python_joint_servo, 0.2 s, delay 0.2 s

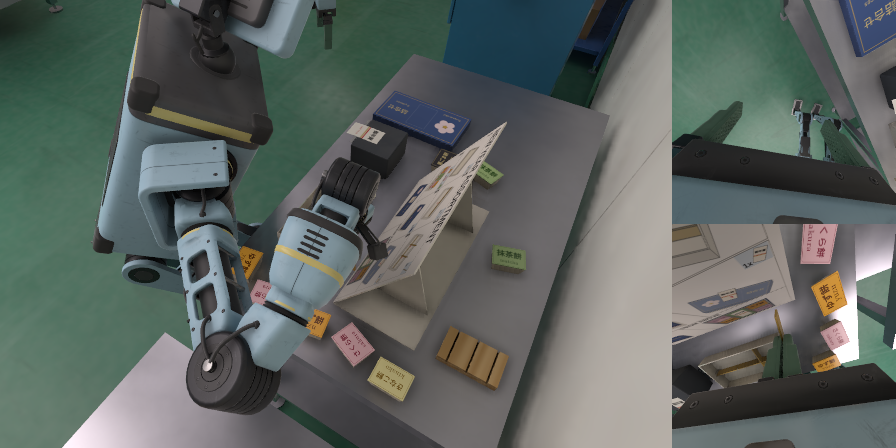R joints 115 88 -59 136 -64 106 -76, 299 -357 999, -7 9 -99, -78 -62 0, 1. L joints 147 69 -90 118 110 -108 52, 404 343 1048, 0 1 -100, -1 -100 -1, 110. Torso joints 360. Base. Camera 208 -790 1677, 12 59 -80, 98 -20 0
right.servo_j([2.008, 1.539, -1.025, 2.379, -1.115, 1.849, -1.318])
right.gripper.move(0.001)
left.servo_j([2.562, 1.209, -1.567, 2.060, 1.927, -1.877, 0.900])
left.gripper.move(0.110)
torso.move(0.360)
base.move(0.000, 0.000, 0.000)

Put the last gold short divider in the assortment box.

right.servo_j([2.032, 1.248, -1.117, 2.345, -1.201, 1.845, -1.459])
right.gripper.move(0.000)
left.servo_j([2.566, 1.208, -1.565, 2.061, 1.930, -1.879, 0.902])
torso.move(0.358)
